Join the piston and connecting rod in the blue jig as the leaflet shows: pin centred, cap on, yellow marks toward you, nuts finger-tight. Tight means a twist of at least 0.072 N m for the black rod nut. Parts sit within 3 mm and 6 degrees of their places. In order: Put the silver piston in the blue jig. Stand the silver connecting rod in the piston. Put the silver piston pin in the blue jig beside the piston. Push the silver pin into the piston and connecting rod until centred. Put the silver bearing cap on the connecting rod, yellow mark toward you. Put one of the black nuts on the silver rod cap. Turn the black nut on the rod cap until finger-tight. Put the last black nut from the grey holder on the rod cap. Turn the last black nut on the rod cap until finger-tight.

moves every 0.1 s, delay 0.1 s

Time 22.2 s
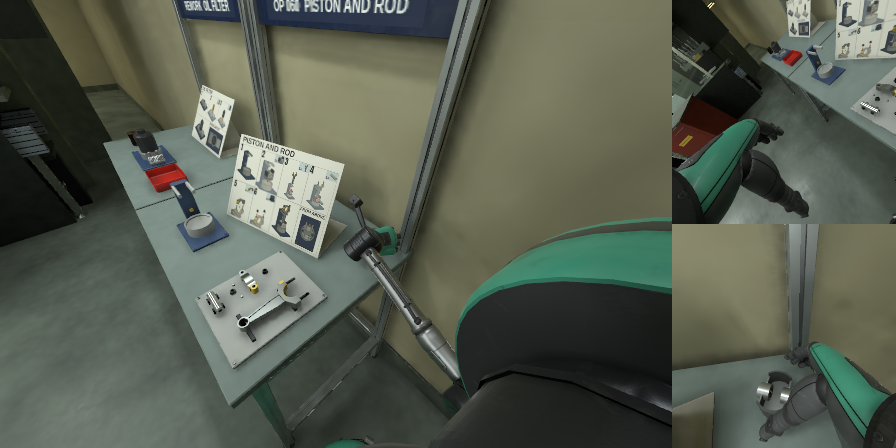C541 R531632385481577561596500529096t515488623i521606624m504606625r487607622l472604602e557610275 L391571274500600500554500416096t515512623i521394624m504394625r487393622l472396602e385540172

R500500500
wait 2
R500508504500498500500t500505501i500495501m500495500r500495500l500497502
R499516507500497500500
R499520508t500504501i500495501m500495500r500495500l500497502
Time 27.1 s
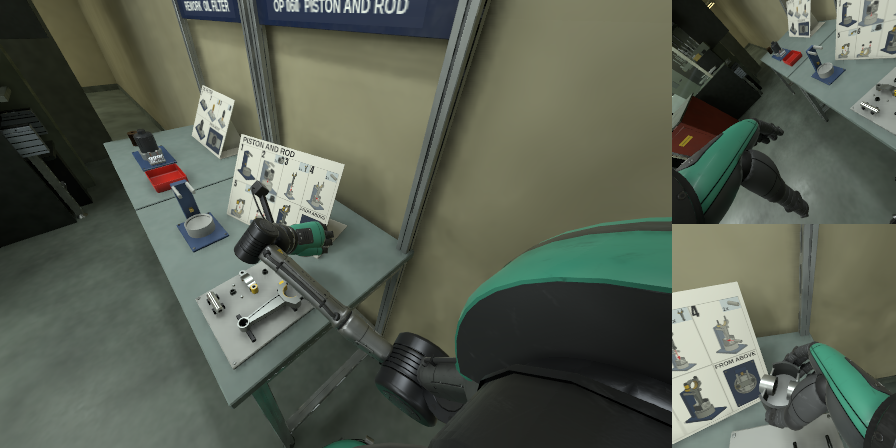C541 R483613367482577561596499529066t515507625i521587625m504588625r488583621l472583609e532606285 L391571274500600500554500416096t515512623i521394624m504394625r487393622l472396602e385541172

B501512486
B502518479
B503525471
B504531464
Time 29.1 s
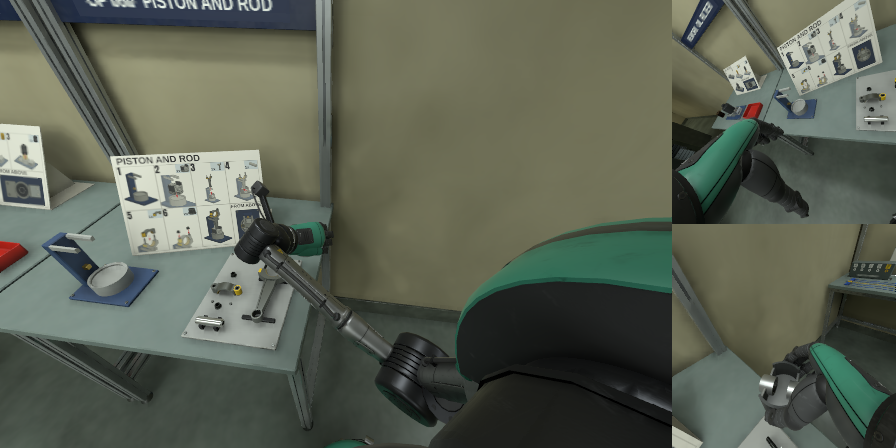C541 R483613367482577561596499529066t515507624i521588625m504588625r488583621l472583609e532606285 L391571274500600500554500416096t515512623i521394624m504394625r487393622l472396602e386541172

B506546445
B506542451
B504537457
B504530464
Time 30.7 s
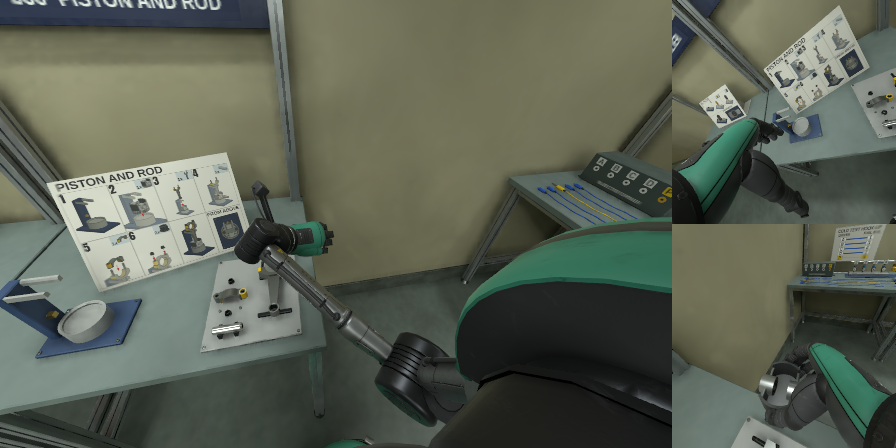C541 R483613367482577561596500529066t515507624i521587625m504588625r488583621l472583609e532606285 L391571274500600500554500416096t515512623i521394624m504394625r487393622l472396602e385541172

B523559470
B525563468
R498499500 B526567467
B528570466
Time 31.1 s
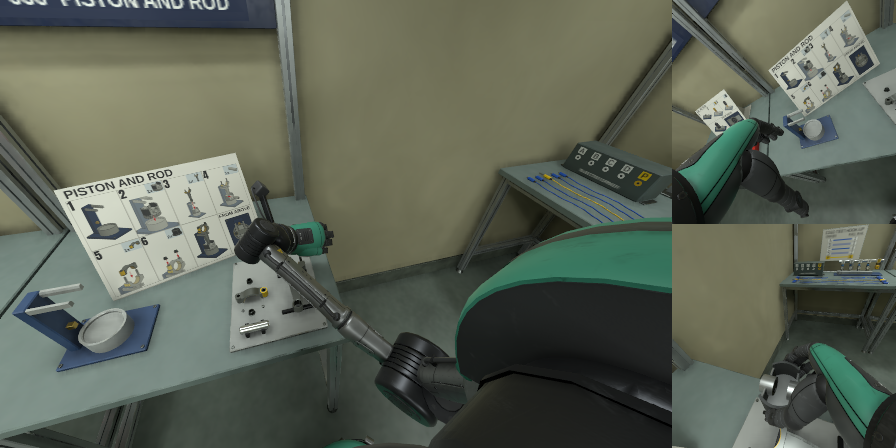C541 R483613367482577561596500529066t515507624i521587625m504588625r488583621l472583609e532606285 L391571274500600500554500416096t515512623i521394624m504394625r487393622l472396602e385541172

B528572465
B528572464
B528571465
B528569466
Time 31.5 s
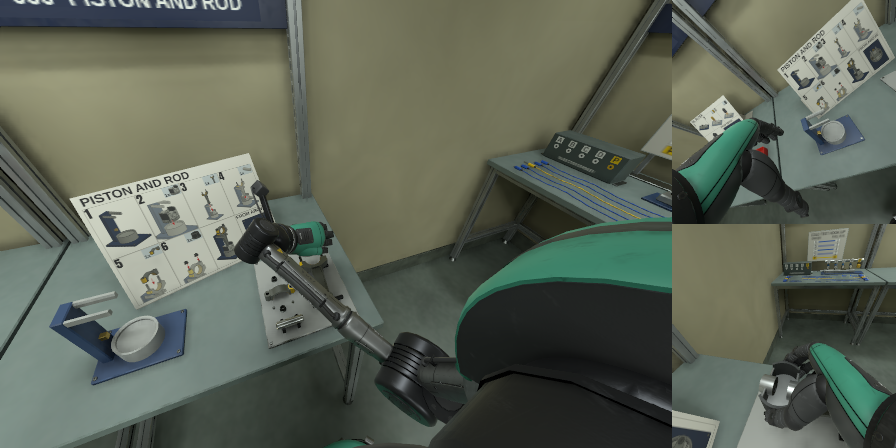C541 R483613367482577561596499529066t515507624i521587625m504588625r488583621l472583609e532606285 L391571274500600500554500416096t515512623i521394624m504394625r487393622l472396602e385541172

B527567467
B525564468
B523560470
B521554473
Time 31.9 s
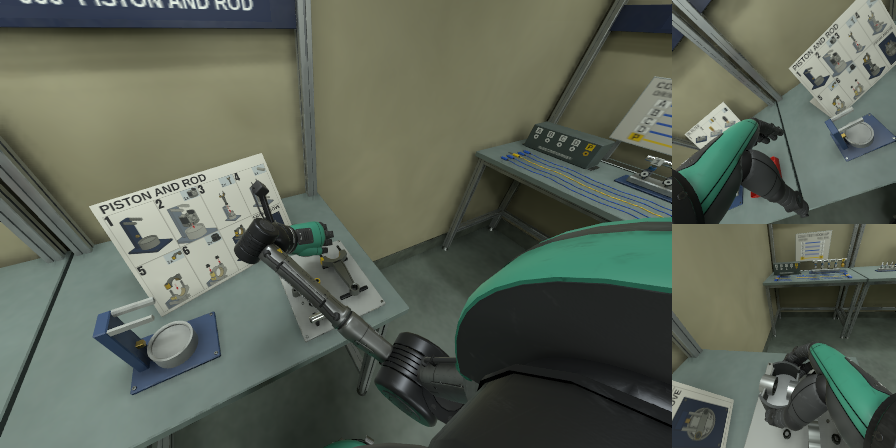C541 R483613367482577561596499529066t515507624i521587625m504588625r488583621l472583609e532606285 L391571274500600500554500416096t515512623i521394624m504394625r487393622l472396602e386541172

B518548476
B516542480
B513535483
B510527487
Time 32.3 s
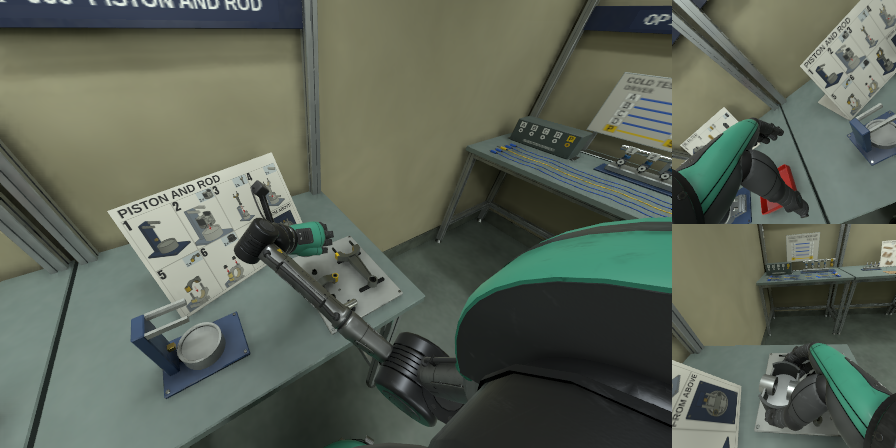C541 R483613367482577561596499529066t515507624i521587625m504588625r488583621l472583609e533606285 L391571274501600500554499416096t515512623i521394624m504394625r487393622l472396602e386541172

B507518491
B504510495
hold
hold
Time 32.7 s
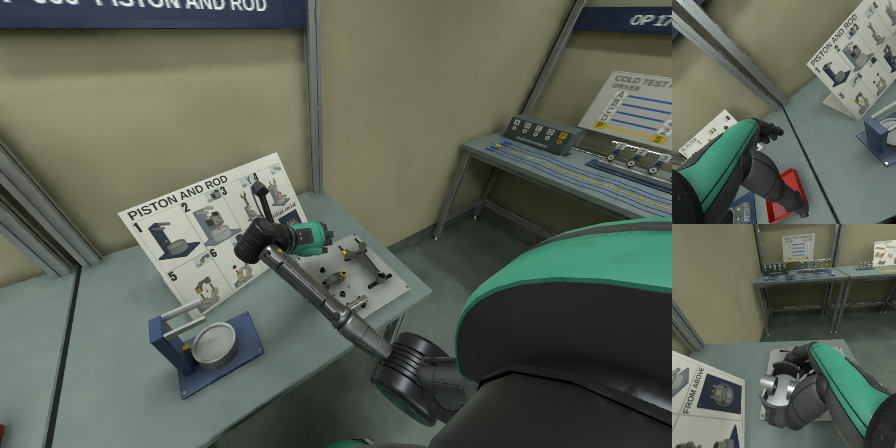C541 R483613367482577561596499529066t515507624i521587625m504588625r488583621l472583609e533606285 L392571274501600500554499416096t515512623i521394624m504394625r487393622l472396602e386541172

hold
hold
hold
R496502492500493500500
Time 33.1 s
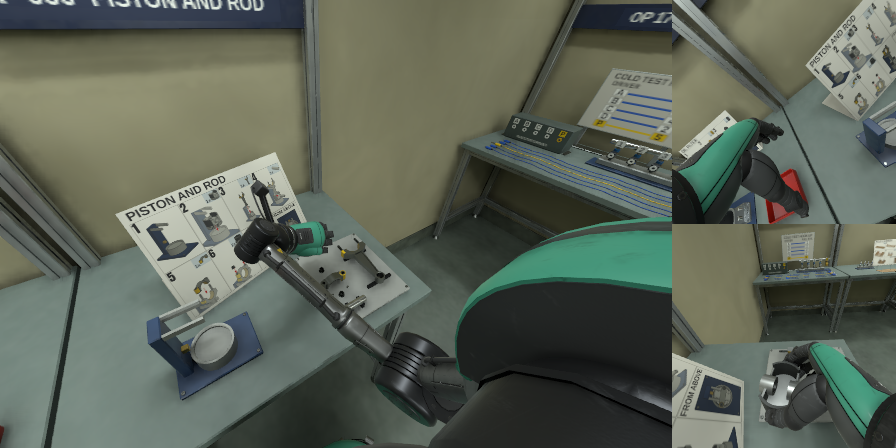C541 R483613367482577561596500529066t515507624i521587625m504588625r488583621l472583609e532606285 L391571274500600500554500416096t515512623i521394624m504394625r487393622l472396602e385541172

R493504484500485500500
R492506479500481500500
R492505480500480500500
R491506480500480500500e530503495
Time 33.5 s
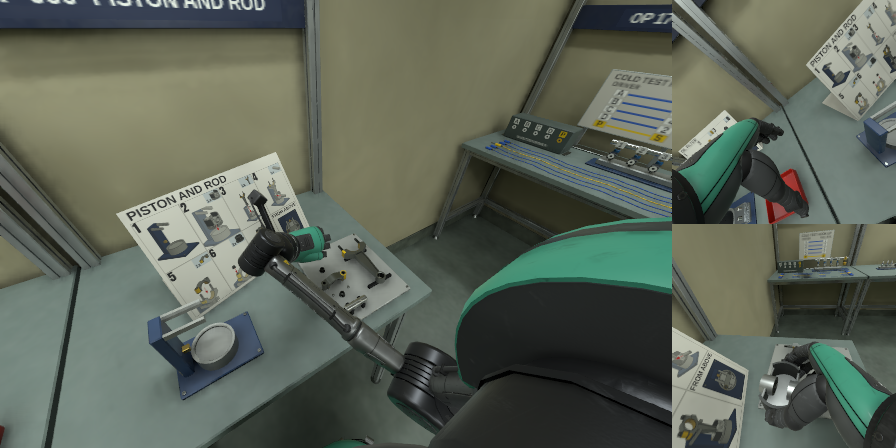C541 R480615362473577557590499544066t515507624i521587625m504588625r488583621l472583609e538609281 L391571274500600500554500416096t515512623i521394624m504394625r487393622l472396602e385541171

R491506480500481500500e531501498
R491506480500481500500e529500497
R490506481500481500500e526500495
R491505481500480500500
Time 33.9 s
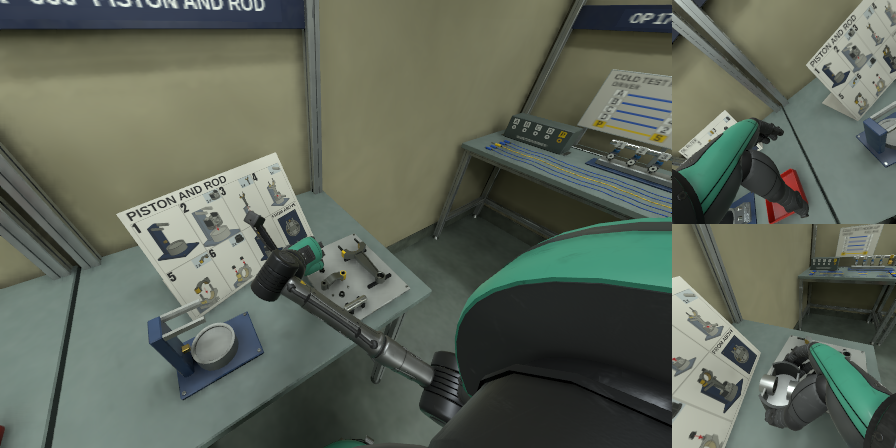C541 R476618353458577548575500566066t515507624i521587625m504588625r488583621l472583609e549610279 L391571274500600500554500416096t515512623i521394624m504394625r487393622l472396602e385541171

R491505480500480500500
R491506480500481500500
R490506481500481501500
R490506481500481501500
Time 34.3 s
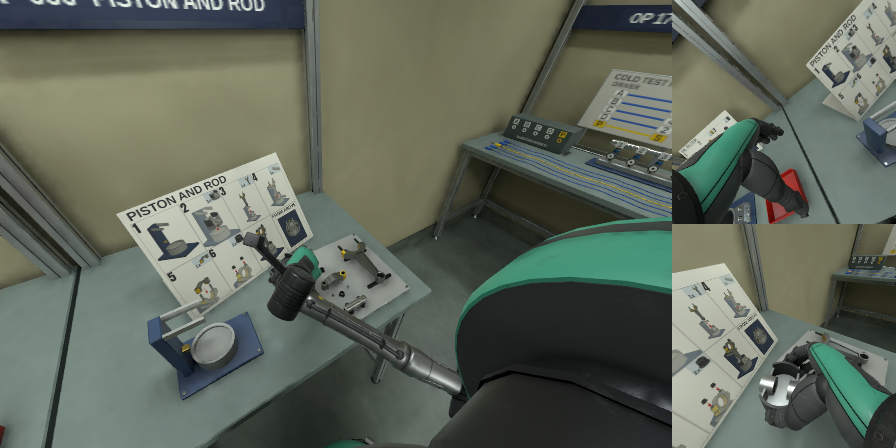C541 R471620345447577535554500584066t515507624i521587625m504588625r488583621l472583609e559609277 L391571274500600500554500416096t515512623i521394624m504394625r487393622l472396602e385541172

R490505481500480500500
R489505482500480500500e520492508
R488505483500481500500e518492511
R487505484500481500500
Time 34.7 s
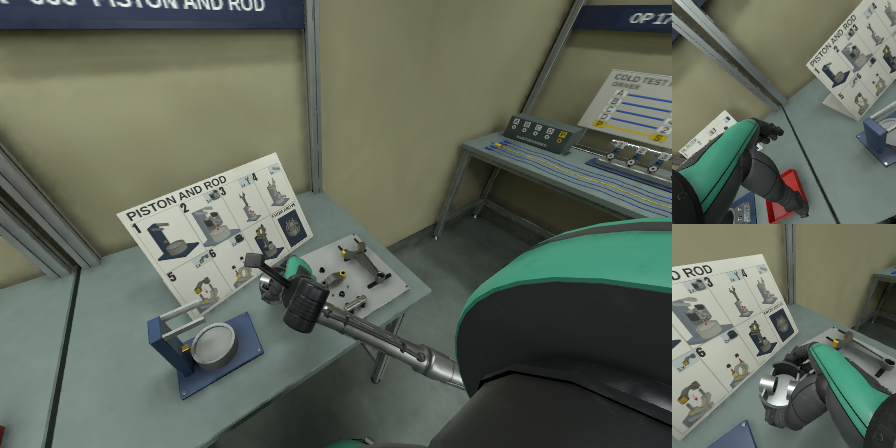C541 R467623337439577519530500595066t515507624i521587625m504588625r488583621l472583609e568607278 L391571274500600500554500416096t515512623i521394624m504394625r487393622l472396602e385541172

R485504485499481500500
R484503486499481500500
R483503487500480500500
R481503489500480500500
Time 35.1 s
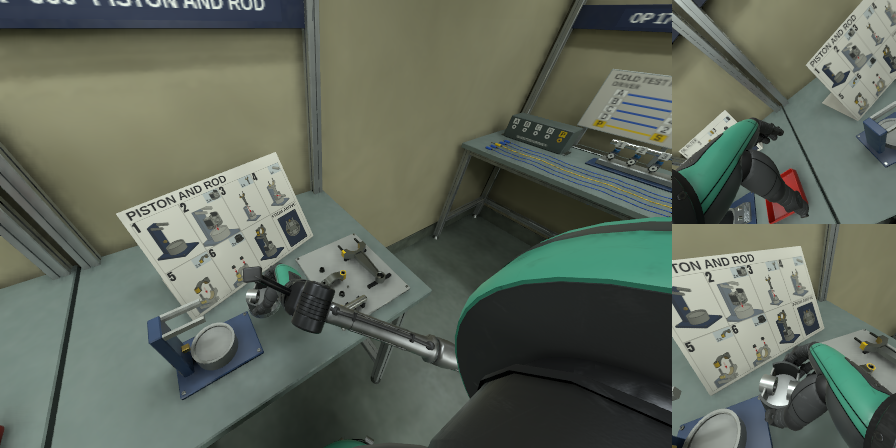C541 R461625330437577502504501600066t515507624i521587625m504588625r488583621l472583609e572604282 L391571274500600500554500416096t515512623i521394624m504394625r487393622l472396602e385541172

R481503489500481501500
R480502489500481501500
R480502490500481500500
R479502490500480500500
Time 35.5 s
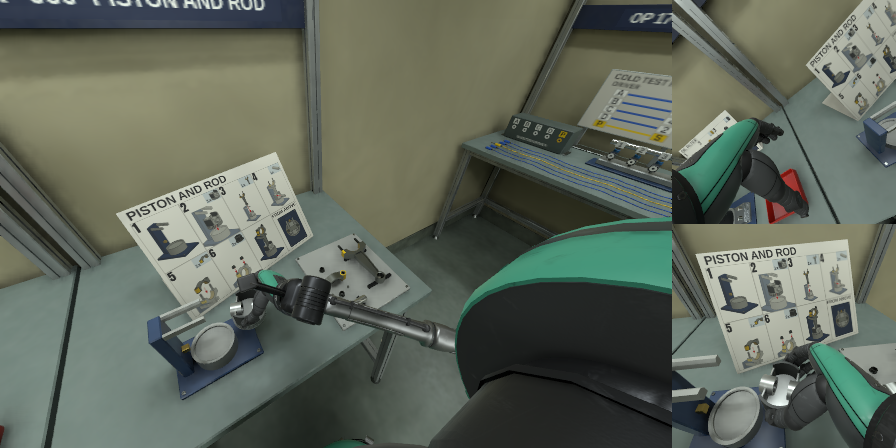C541 R453627324438577485477501597066t515507624i521587625m504588625r488583621l472583609e572601289 L391571274500600500554500416096t515512623i521394624m504394625r487393622l472396602e385541172

R480502490500481500500e490489525
R483501492500484500500
R487500494500489500500
R493500496500493500500
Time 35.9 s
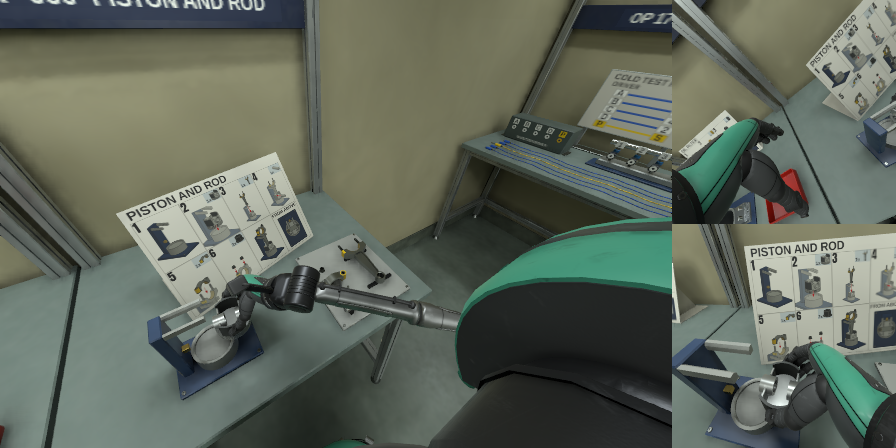C541 R445628320444577469453501588066t515507624i521587625m504588625r488583621l472583609e568597298 L391571274500600500554500416096t515512623i521394624m504394625r487393622l472396602e385541172

R497499498
hold
R499499500
hold
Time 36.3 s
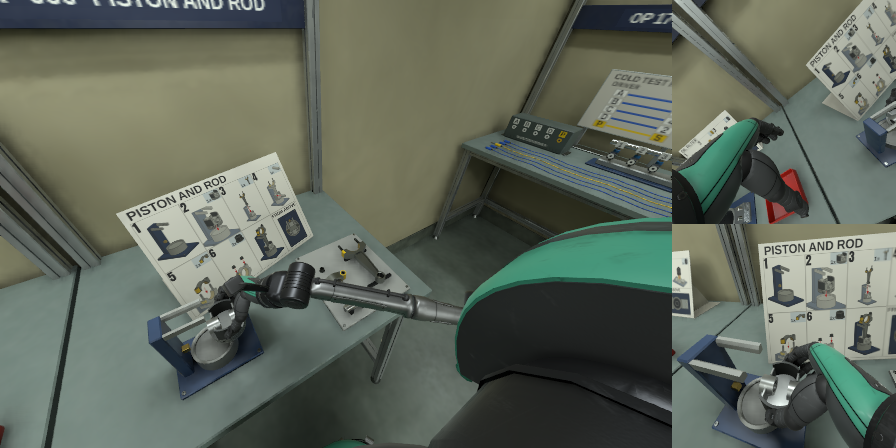C541 R443628319446577466447501585066t515507624i521587625m504588625r488583621l472583609e567596300 L391571274500600500554500416096t515512623i521394624m504394625r487393622l472396602e385541172

hold
hold
Re499503495
Re496512484
Re493519473
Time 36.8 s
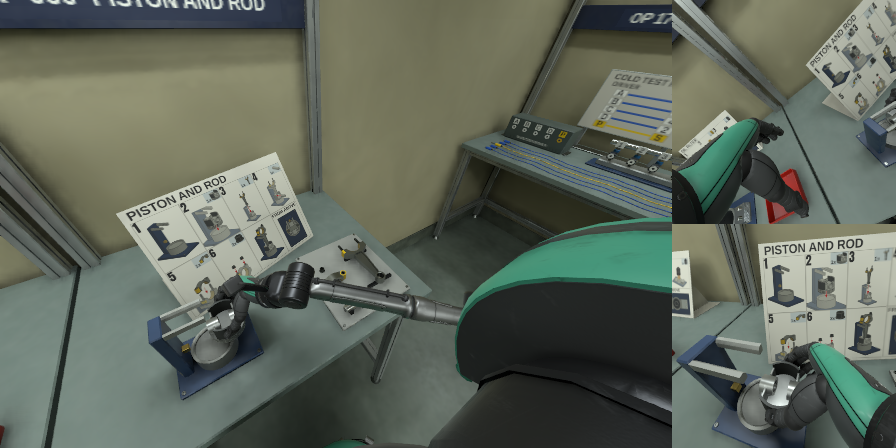C541 R443629319446577466447501585066t515507624i521587625m504588625r488583621l472583609e566597300 L391571274500600500554500416096t515512623i521394624m504394625r487393622l472396602e385541172

Re489521467
Re487520465
R501500500500500500500e484518464
Re488513473
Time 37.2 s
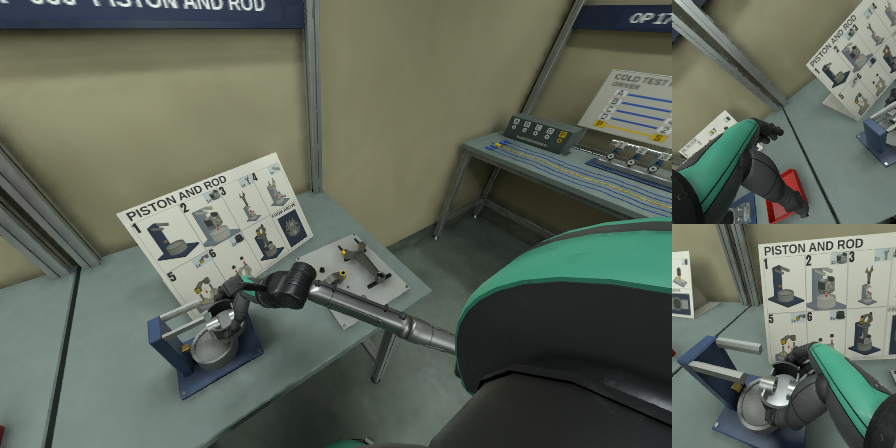C541 R443628319446577466447501585066t515507624i521587625m504588625r488583621l472583609e562605288 L391571274500600500554500416096t515512623i521394624m504394625r487393622l472396602e385541172

hold
hold
hold
R496498494
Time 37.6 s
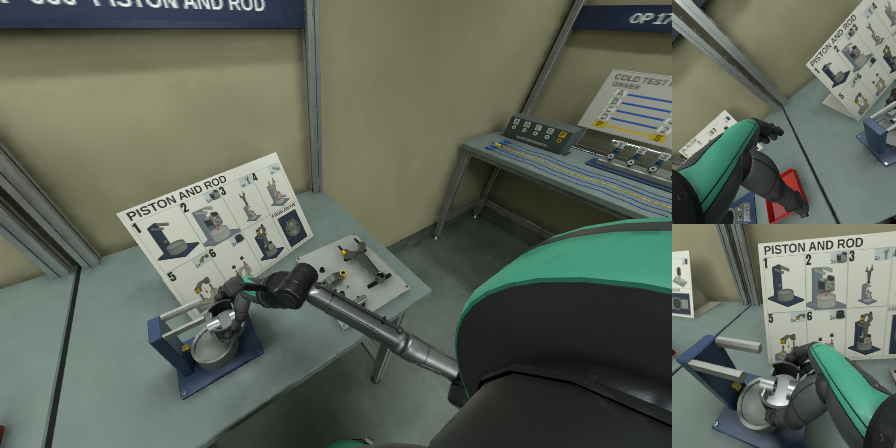C541 R443629319446577466447501585066t515507624i521587625m504588625r488583621l472583609e559608281 L391571274500600500554500416096t515512623i521394624m504394625r487393622l472396602e385541172

R491498488500499499500
R488498484500499498500
R488498485
R490499487501500499500
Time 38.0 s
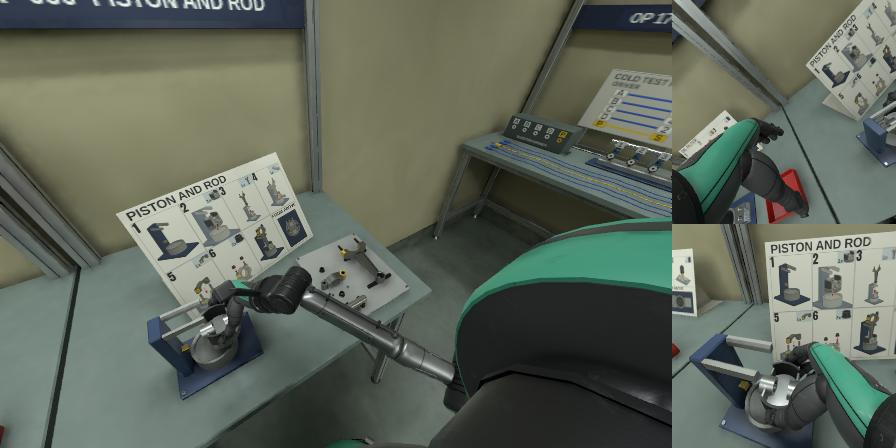C541 R440628315447578465447502584066t515507624i521587625m504588625r488583621l472583609e556609280 L391571274500600500554500416096t515512623i521394624m504394625r487393622l472396602e385541172

R492501489501500499500
R496505493
R499506497
R500506500
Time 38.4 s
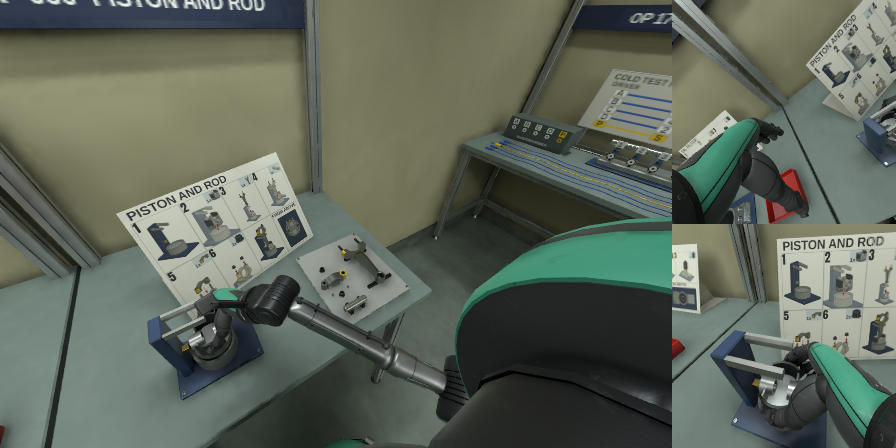C541 R437629311449579466447502585066t515507624i521587625m504588625r488583621l472583609e553610278 L391571274500600500554500416096t515512623i521394624m504394625r487393622l472396602e385541172

R500504500
hold
hold
hold
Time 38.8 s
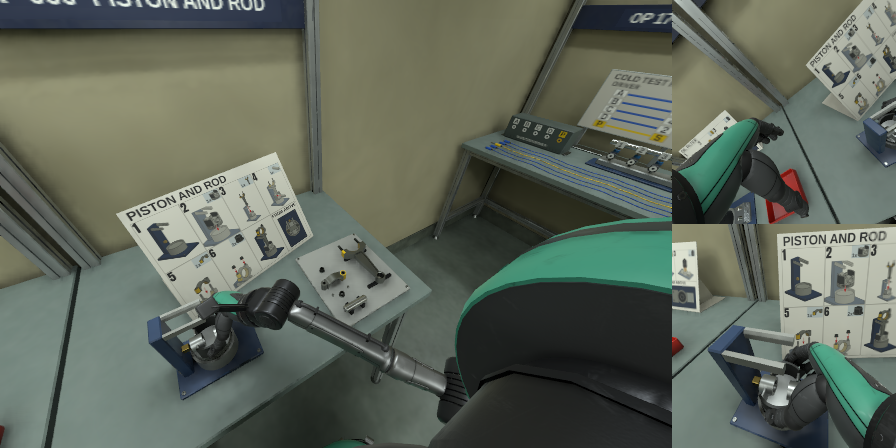C541 R437631311448579466447501585066t515507624i521587625m504588625r488583621l472583609e554610277 L391571274500600500554500416096t515512623i521394624m504394625r487393622l472396602e385541172

Rt501519499i499489500m500493500r500497500
Rt500501500i500499500m500499500r500499500
Rt500499500i500501500m500501500r500501500l500501500
R500501500t500499500i500502500m500502500r500502500l500502500
Rt500499500i500502500m500502500r500503500l500503500
R500500500t500498500i500503500m500503500r500503500l500503500
